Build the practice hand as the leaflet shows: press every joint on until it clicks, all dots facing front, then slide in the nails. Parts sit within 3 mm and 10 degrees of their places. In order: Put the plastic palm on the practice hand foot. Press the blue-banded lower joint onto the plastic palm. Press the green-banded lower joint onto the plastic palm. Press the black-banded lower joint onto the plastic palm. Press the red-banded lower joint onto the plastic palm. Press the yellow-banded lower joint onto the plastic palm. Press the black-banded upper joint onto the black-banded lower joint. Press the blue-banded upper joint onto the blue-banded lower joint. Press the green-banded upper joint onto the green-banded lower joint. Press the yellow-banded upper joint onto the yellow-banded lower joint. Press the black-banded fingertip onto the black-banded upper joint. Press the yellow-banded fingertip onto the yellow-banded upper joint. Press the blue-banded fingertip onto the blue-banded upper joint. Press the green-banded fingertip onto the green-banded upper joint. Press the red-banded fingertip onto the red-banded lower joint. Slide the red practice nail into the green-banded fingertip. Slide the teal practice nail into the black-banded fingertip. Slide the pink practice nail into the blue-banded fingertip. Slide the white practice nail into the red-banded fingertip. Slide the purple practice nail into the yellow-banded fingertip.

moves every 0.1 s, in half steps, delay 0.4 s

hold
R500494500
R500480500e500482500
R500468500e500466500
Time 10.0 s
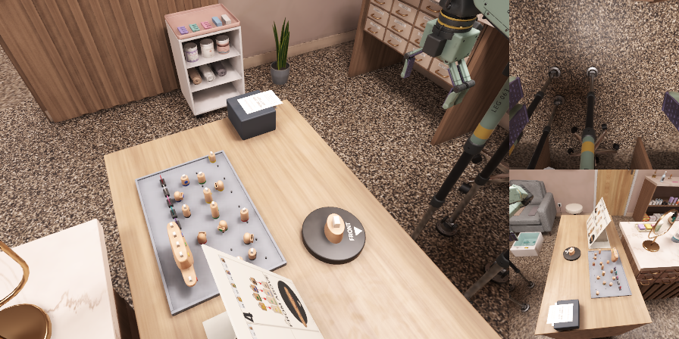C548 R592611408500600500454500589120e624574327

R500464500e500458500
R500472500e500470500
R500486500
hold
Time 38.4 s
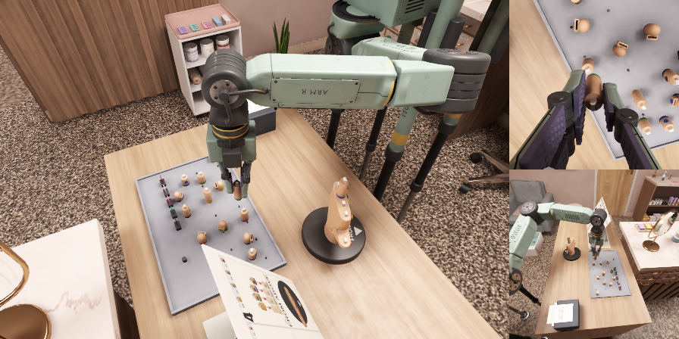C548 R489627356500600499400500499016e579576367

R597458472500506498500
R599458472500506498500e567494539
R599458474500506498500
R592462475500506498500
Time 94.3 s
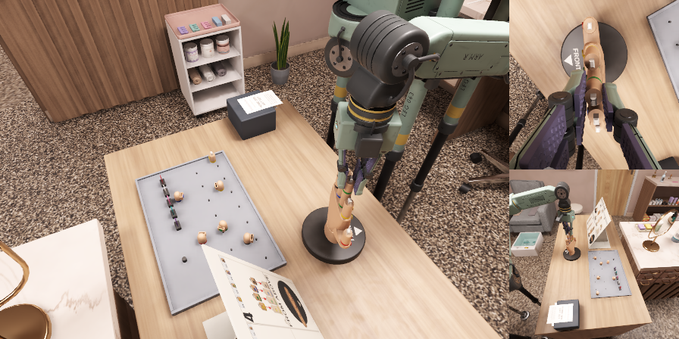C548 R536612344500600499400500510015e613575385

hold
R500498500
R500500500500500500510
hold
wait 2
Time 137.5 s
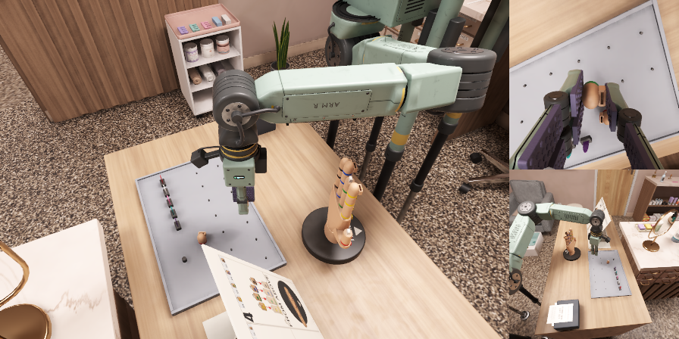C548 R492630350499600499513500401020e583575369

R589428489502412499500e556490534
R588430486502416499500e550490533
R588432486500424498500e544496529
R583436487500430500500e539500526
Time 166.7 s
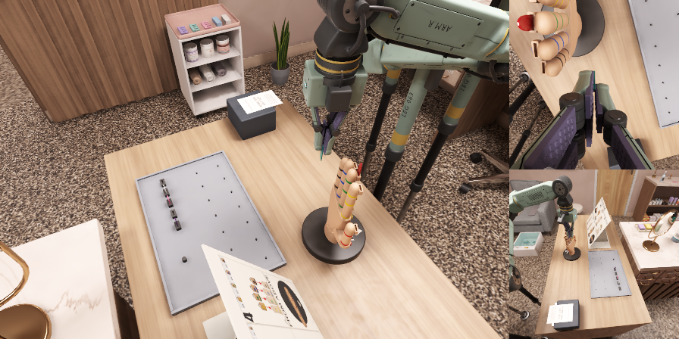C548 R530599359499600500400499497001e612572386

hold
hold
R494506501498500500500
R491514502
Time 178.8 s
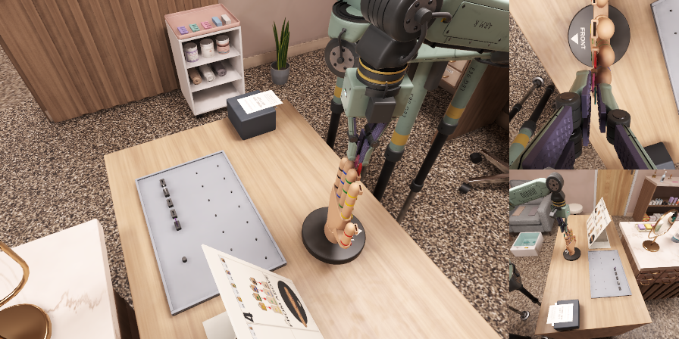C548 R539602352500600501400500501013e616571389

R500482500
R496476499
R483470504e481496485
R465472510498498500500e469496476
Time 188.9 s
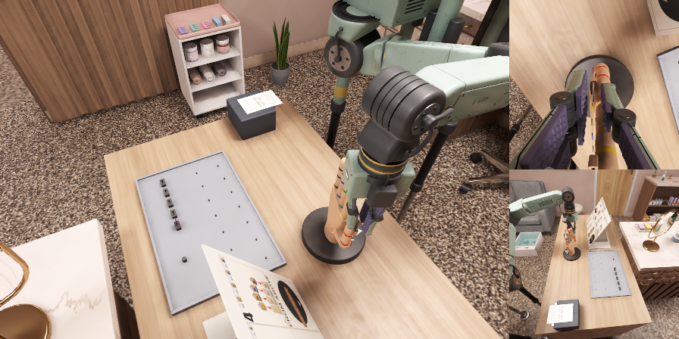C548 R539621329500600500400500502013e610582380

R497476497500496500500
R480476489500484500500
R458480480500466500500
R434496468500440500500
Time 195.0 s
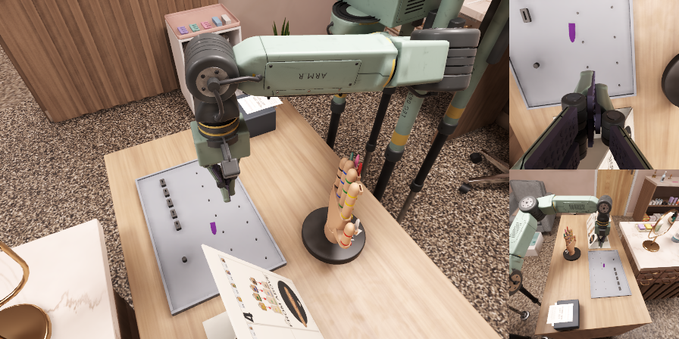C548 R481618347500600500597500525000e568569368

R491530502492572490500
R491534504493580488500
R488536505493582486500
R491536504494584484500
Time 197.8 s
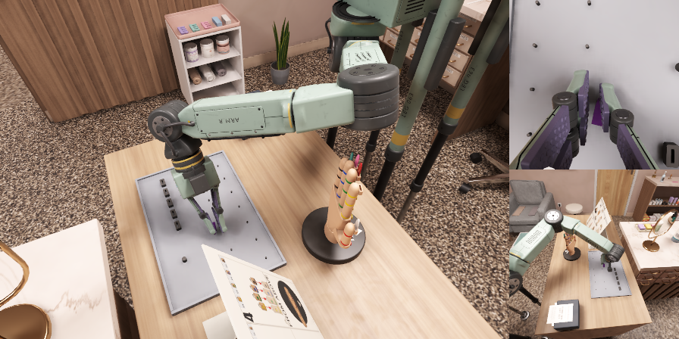C548 R471655351527588461410508456010e542583364

R476502490
R472502487
R471502485
R471502485
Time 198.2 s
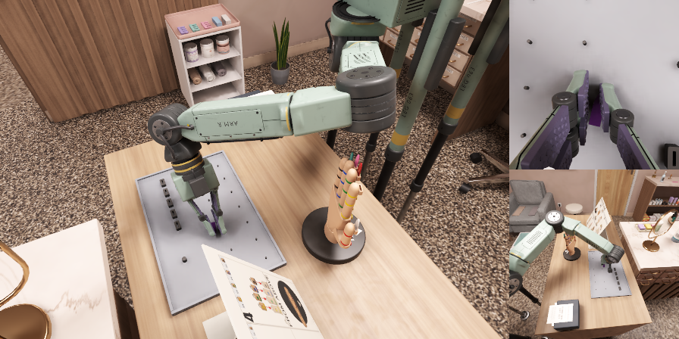C548 R470656350527588461410508456010e541584364

R472502487
R478502490
hold
hold
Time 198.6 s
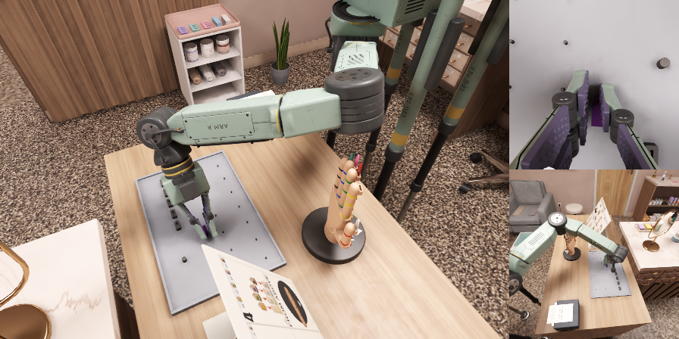C548 R464656348527588461411508456010e535585365

hold
R493502496
R487502493
R480502489
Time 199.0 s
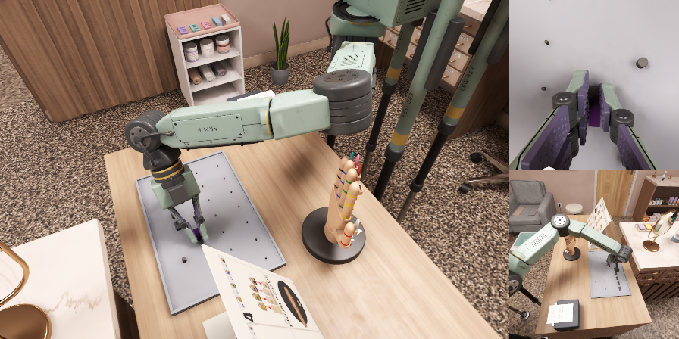C548 R461656346527588461411508456010e533586365

R474502488
R470502487
R469502484
R467502484
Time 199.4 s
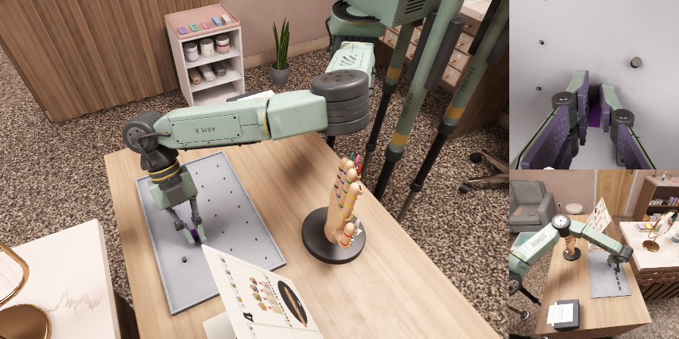C548 R458656345527588461411508456010e531586366

R467500484
R467502484
R467500484
R466502486
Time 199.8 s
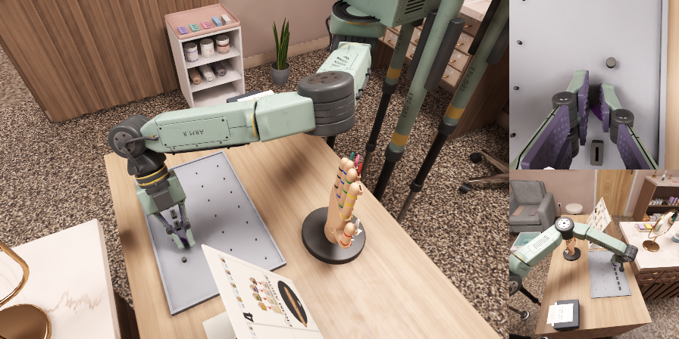C548 R452656342527588461411508456010e525588368

R468502486
R474500488
R480500491
R489502493
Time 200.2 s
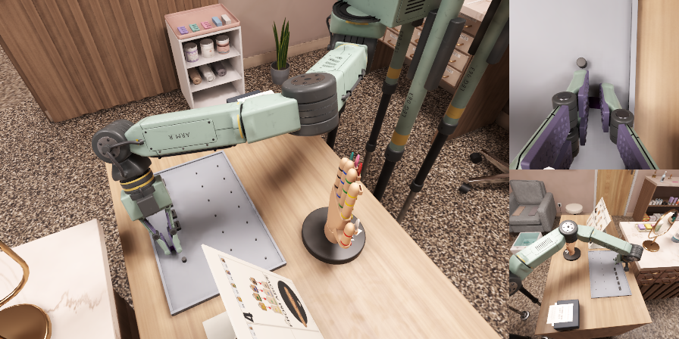C548 R445656339527588461411508456010e518590370

hold
R504500501
R508496502
R508488502
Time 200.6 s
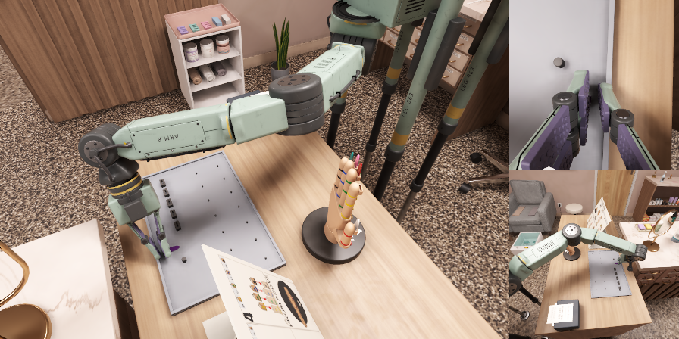C548 R441656337527588461410508456009e514591373

R505484503502498500500
R501484504507498504500
R499486504515500508500
R497482503524502512500
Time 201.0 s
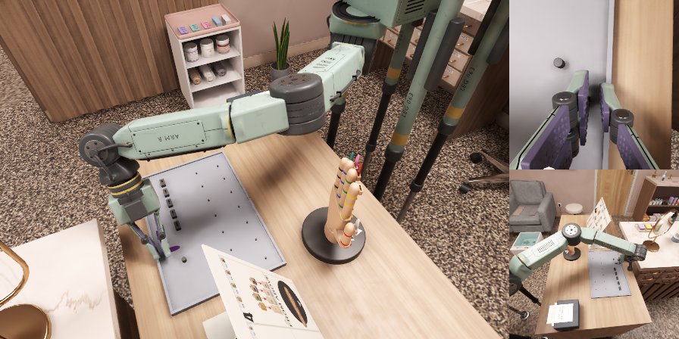C548 R442656337527588461410507456010e514591372

R499480506531500516500
R496478507537500519500
R496476507538500521500
R496476509538500521500
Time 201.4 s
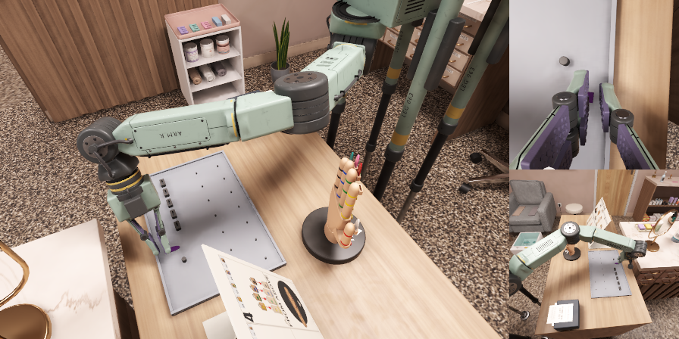C548 R442652338522593469410507457010e518589371

R496478507535500519500
R497482505529500515500
R499486504520500511500
R499492504511500505500
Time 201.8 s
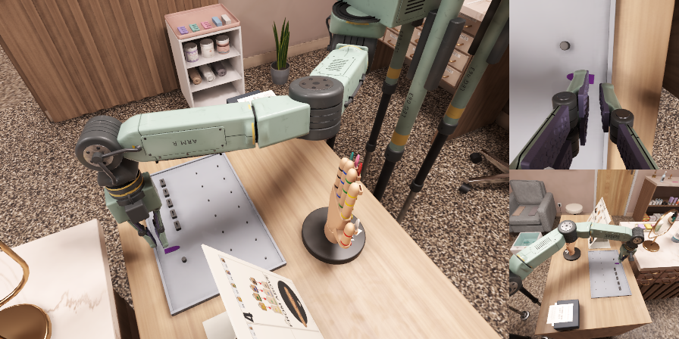C548 R441647340508599494409505458010e523591368

hold
hold
hold
hold
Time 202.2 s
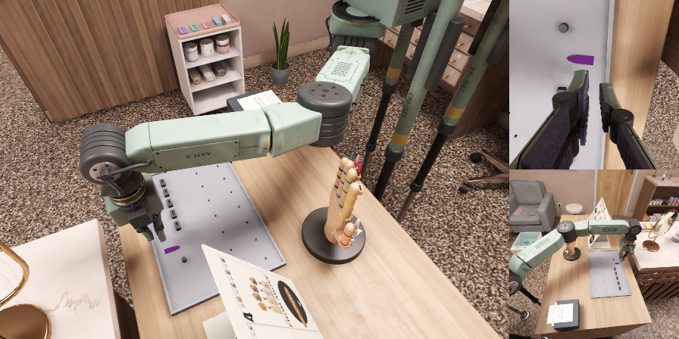C548 R441644341500600510409504459010e525593367

Re501486502
Re502466507
Re501448513
Re498444516
Re491448519
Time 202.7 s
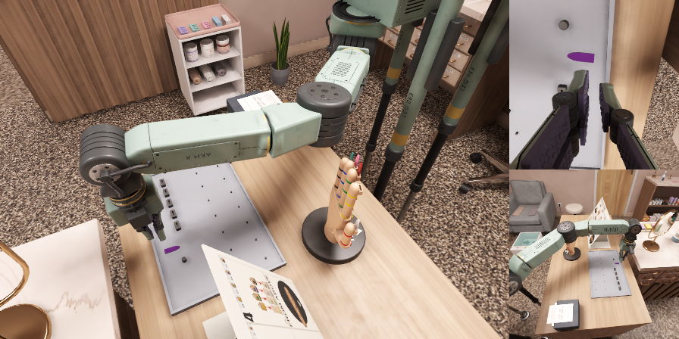C548 R441644341500599510409505459010e524592367

Re491450520
Re490454522
Re488456524
Re483458527
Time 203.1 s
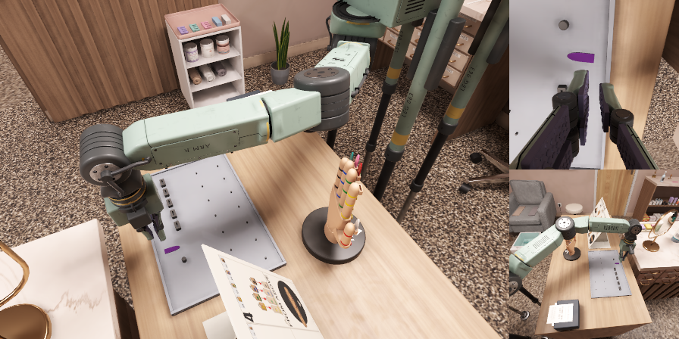C548 R441644341501599510409505459010e524582370

Re481462528
Re480464530
Re478468532
Re478472532
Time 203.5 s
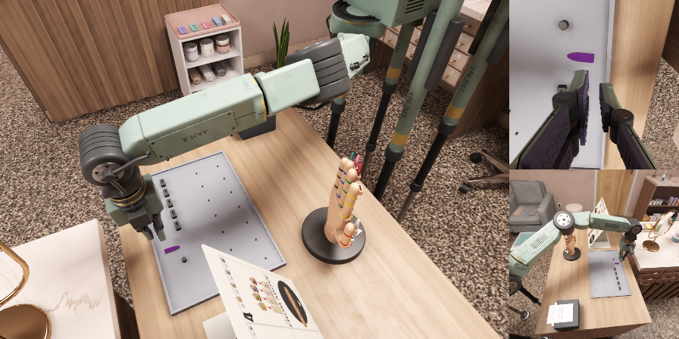C548 R441644341501599510409505459010e521573375

Re482480524
hold
R500500500
hold
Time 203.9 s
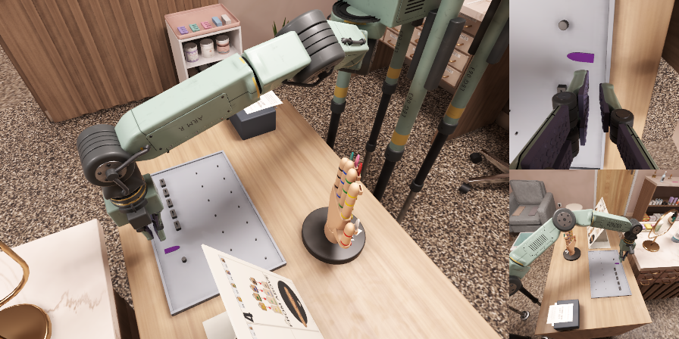C548 R441644341501599510409505459010e516566381

hold
R502504499495514505500
R505510497487528509500e536486488
R509514496479542511500e558488475
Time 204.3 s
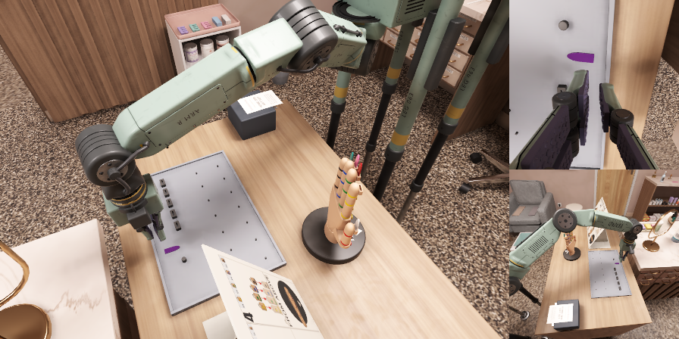C548 R441644341501599510409505459010e515565382

R510516492472552512500e569492469
R510518492466562512500e571492470
R512520495465564510500e569500471
R512520495462564505500e564508472
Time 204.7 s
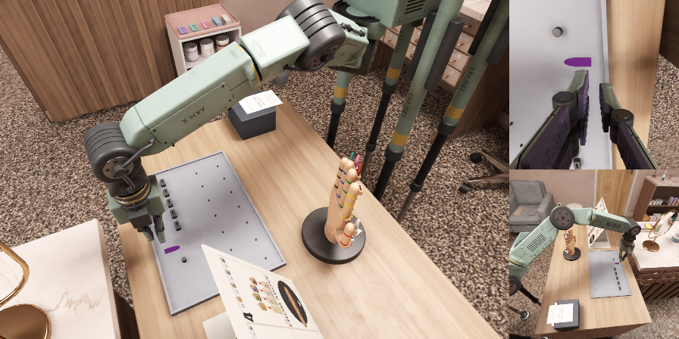C548 R442646341497600502403498475010e521563380

R512520493460562503500e558518471
R510518494461558499500e554524472
R510518494462554497500e548532472
R507516496466544496500e539532476
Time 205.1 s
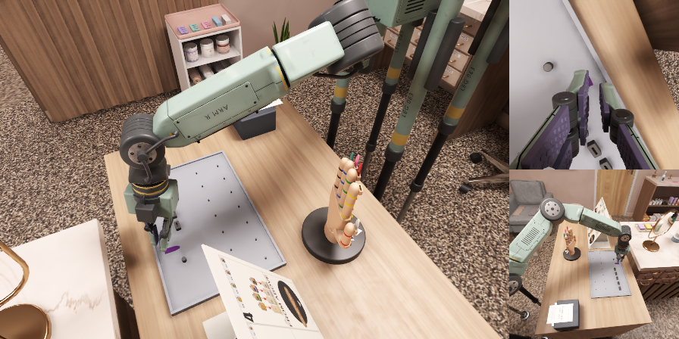C548 R444650339487597481403491521010e535563374

R505512495474532496500e527526482
R503506497486518497500e513514491
hold
hold
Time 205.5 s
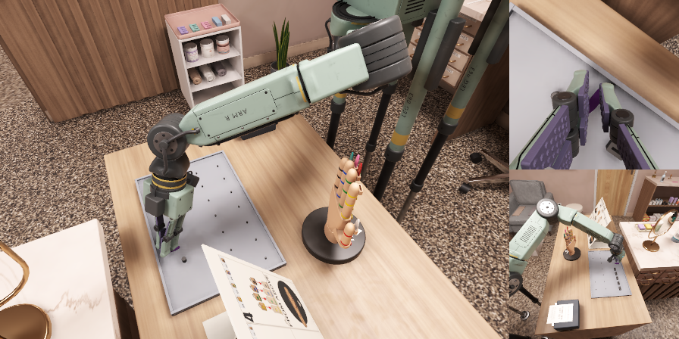C548 R446653338477590463418503557010e545569369

hold
R500506500500498500500e501510496
R500512500e502518492
R500514500500498500500e502522490
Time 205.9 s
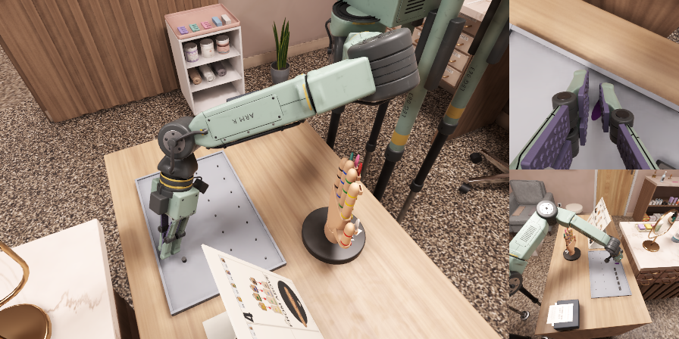C548 R446654338475588459423508563010e547570368

R500508502500496500500e502522490
R498504508500486500500e494526490
R495502513500478500500e486532490
R492500515498472500500e475534492
R493500513500470500500e473534493
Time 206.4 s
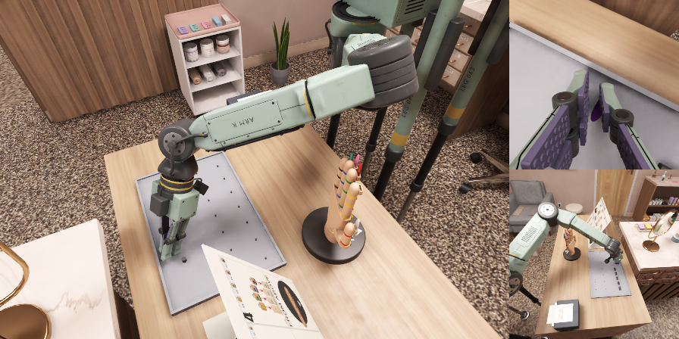C548 R446656338476588459422508562010e547574366

R493500511500470500500e469522499
R491502510500470500500
R490502508500470500500
R490502508500472500500
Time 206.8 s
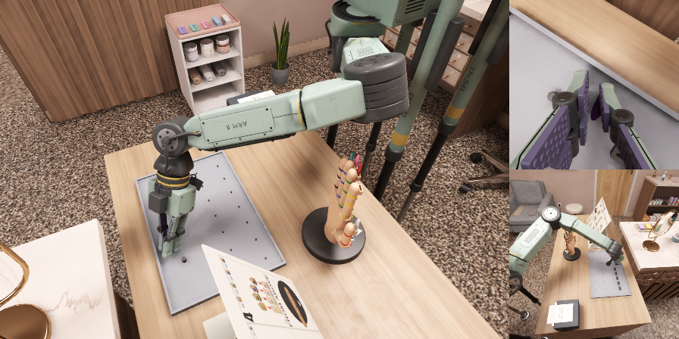C548 R445656340483588455413508549010e543581364

R495502505500484500500
hold
hold
hold
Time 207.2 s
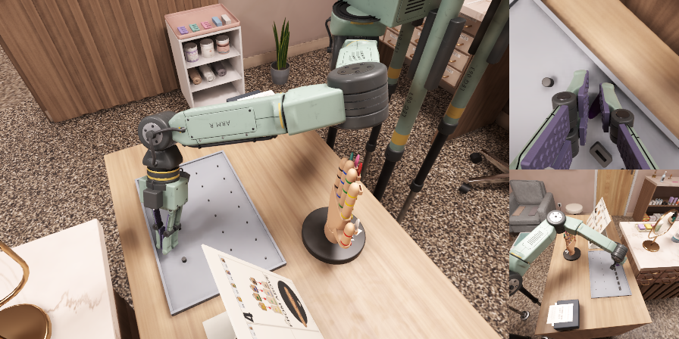C548 R444656342492588453405508530010e535582366

R497500505500498502500
R493500511501496504500
R492500517501494504500
R491500519501494504500
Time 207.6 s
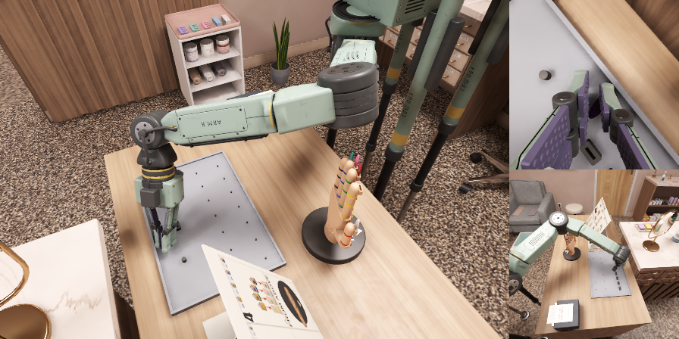C548 R443656342495588453404508525010e535582366

R489500518501492504500
R490500516501488504500
R490500514501486504500
R491502512501488504500
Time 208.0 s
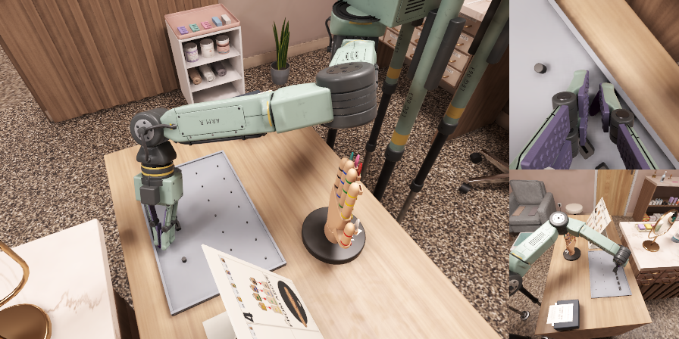C548 R442656345494588453403505522010e533582366

hold
hold
hold
R500496500
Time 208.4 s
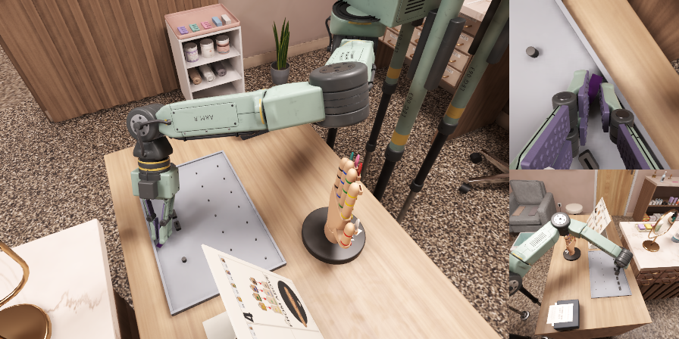C548 R440656348495588452401502513010e531583367

R500492500
R504490493500498498500
R508494483
R510500478499496496500
R508504477
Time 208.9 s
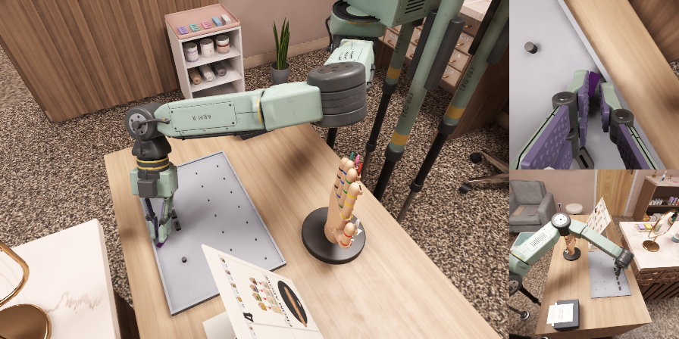C548 R440656348495588453401501513010e530582367

R504508484
R501508494500500498500
R498506501500496498500
R493502504500490500500
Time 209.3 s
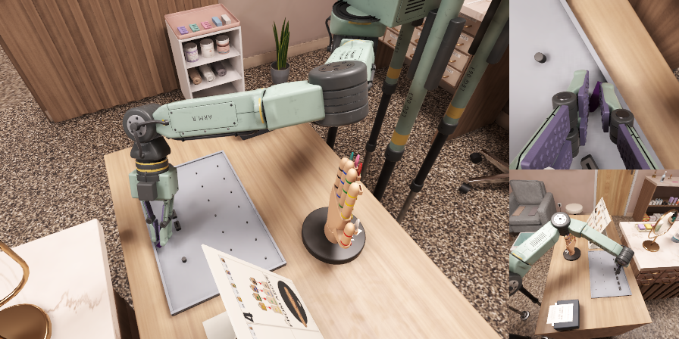C548 R441655345498588452401504511010e530582367

R490502506500480502500
R488502507499470504500
R487502509499462504500
R490502506501460504500
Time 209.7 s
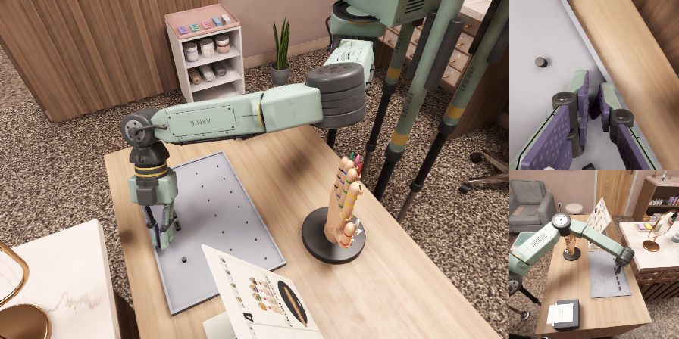C548 R441656344500588453400504507010e529583367

R491502502501458504500
R492502500499458506500
R494502499499468504500
R498502500500480502500
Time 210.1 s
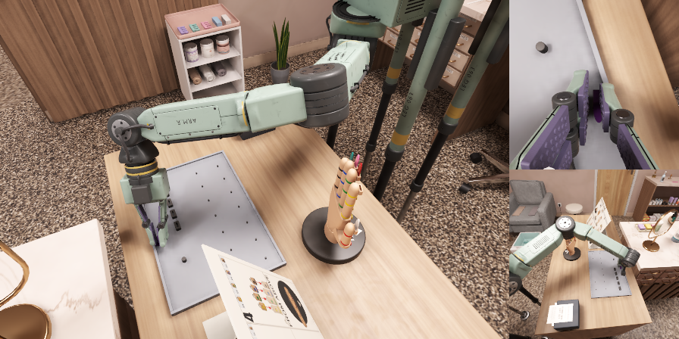C548 R439656345510588453401502483010e522585370

hold
hold
R503498497496500499500
R507496496492500498500
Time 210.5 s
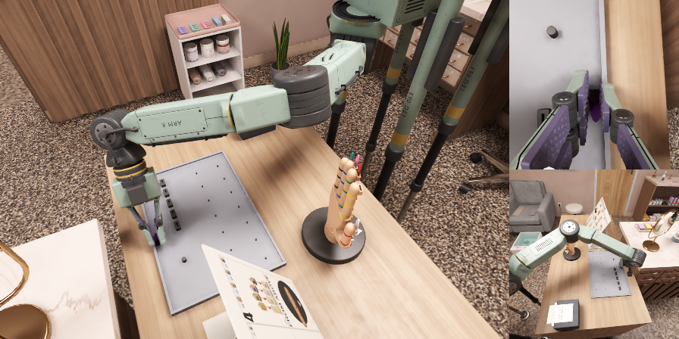C548 R438656345518588457408500461010e516587372

R508498492491500496500
R506500491491500496500
R503502495
hold
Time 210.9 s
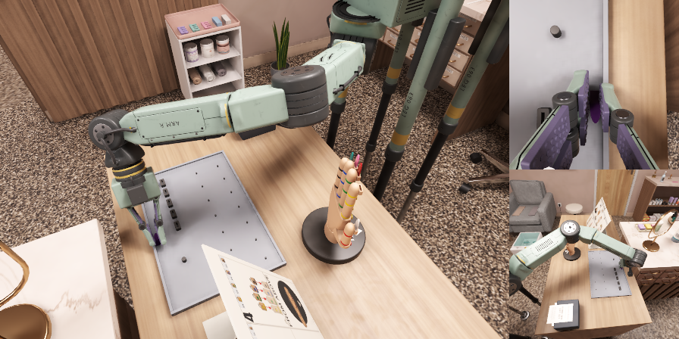C548 R438656345520587455408500460010e516586373

R498502500
R495502497
R491502496
R491502496
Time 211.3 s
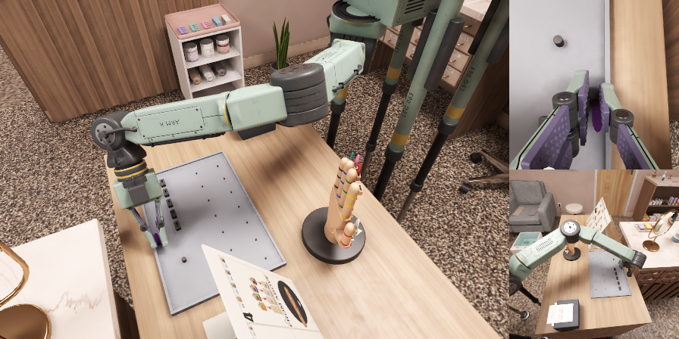C548 R439656344521585451408500460010e515586373

R495502497
R497500497
R497498497
hold
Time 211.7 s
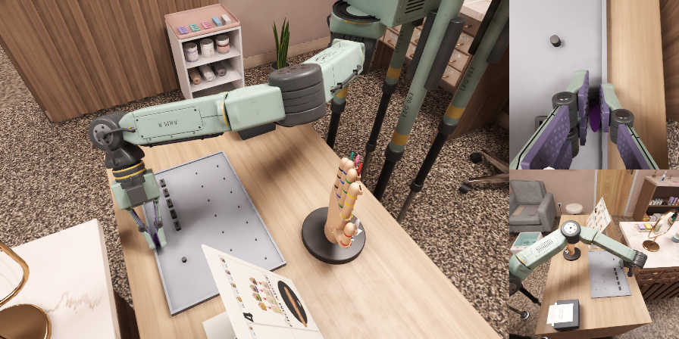C548 R438656343521585451408500460010e514587374

R499496498
R499494498
R497494497
R497494497
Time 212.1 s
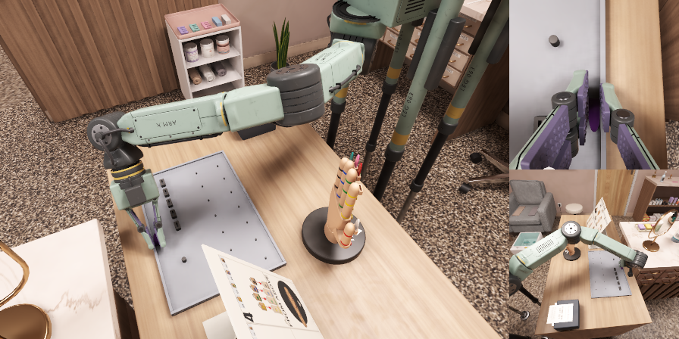C548 R438656343522585452408500460011e514587374

R497496497
R497496497
R494496499
R494496499
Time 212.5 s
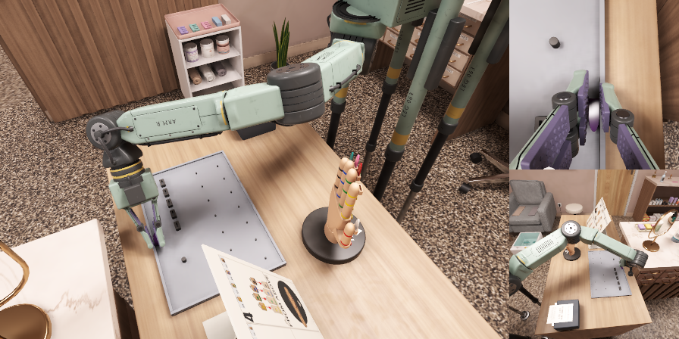C548 R438655343522585451408500460010e514586374

R494498499
R497500497
R497500497
R497500497
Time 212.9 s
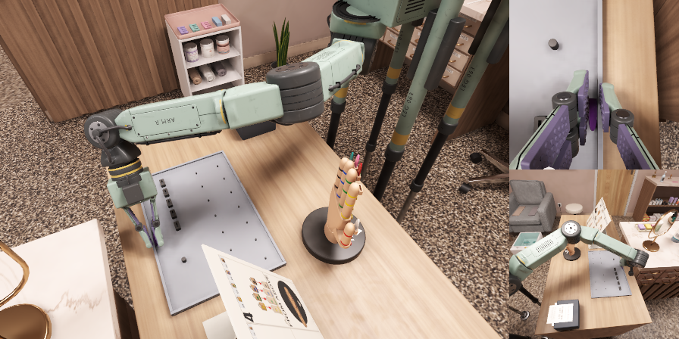C548 R437654343521585451408500460010e513586374

R496500499
R496502499
hold
hold
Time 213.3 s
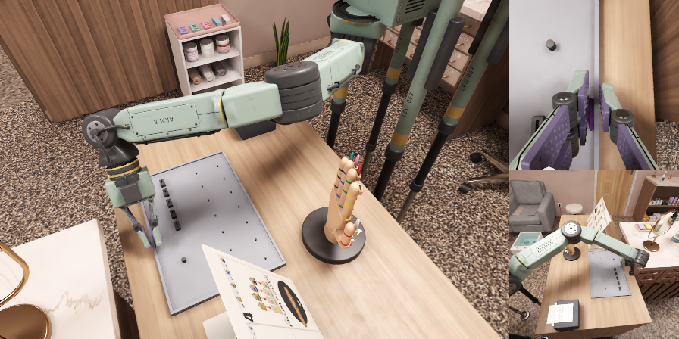C548 R436653342521585451408500460010e513586374

R504502501
R506502501
R506502501
hold
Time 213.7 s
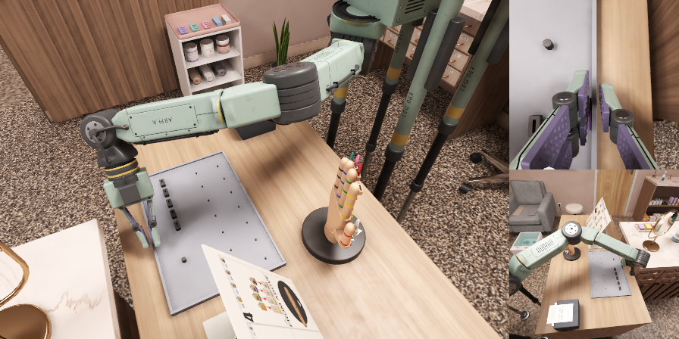C548 R436654342521585451408500460010e512586375

hold
hold
R495504511502498500500
R490508522506498501500
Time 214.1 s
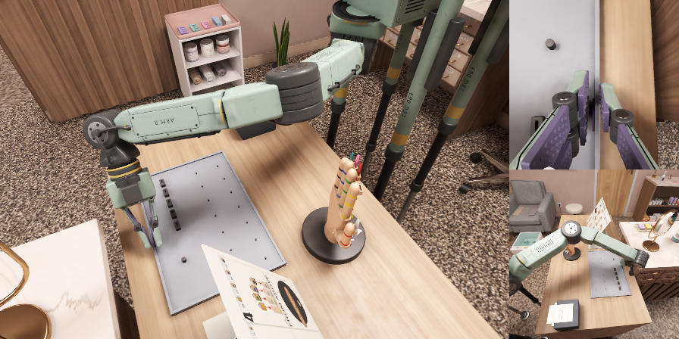C548 R437654343521585451408500460010e513586374

R487512528506500501500
R490510524504500501500
R494508517
hold
hold
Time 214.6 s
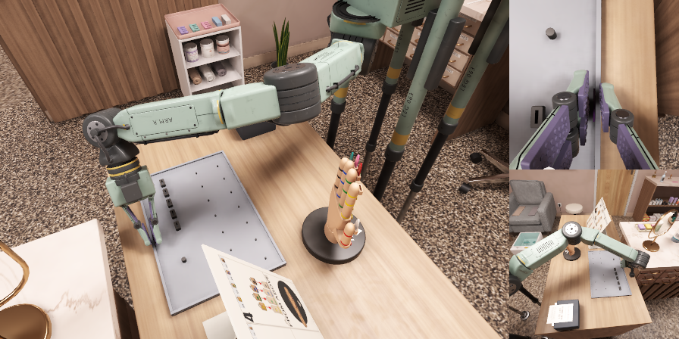C548 R435655346521586453409500459010e512587375

R500502500502500500490
hold
hold
hold
